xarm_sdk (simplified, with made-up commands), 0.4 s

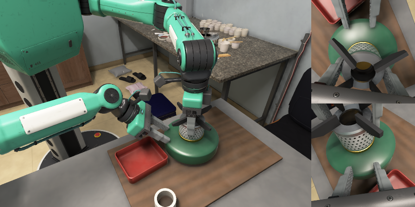R 644 -27 74, 62 41 -67, 54 -84 -2, 41. L 710 19 116, 1 1 -100, -33 94 1, 74. Base. Camera 874 -399 518, -46 66 -60, 84 54 -4
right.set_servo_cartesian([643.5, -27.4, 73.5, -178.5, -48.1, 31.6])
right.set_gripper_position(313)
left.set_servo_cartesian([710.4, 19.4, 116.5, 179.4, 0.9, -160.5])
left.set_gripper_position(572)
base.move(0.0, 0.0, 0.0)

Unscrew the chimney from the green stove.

right.set_servo_cartesian([645.8, -27.4, 60.1, -179.9, -46.9, 32.2])
left.set_servo_cartesian([711.0, 19.5, 116.0, 179.9, 0.9, -151.2])
left.set_gripper_position(464)
base.move(0.1, 0.1, 0.0)
